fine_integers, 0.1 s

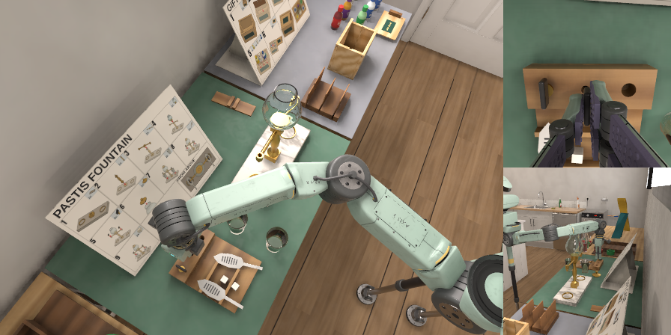R 845 95 82, 0 0 -100, -15 -99 0, 5. Base. Camera 668 232 961, 11 -42 -90, -94 -34 4
84453,9452,8233,31303,-2383,38,486,0,0,0

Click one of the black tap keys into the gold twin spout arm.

84391,9546,8736,31303,-2372,14,0,1,-6,-1
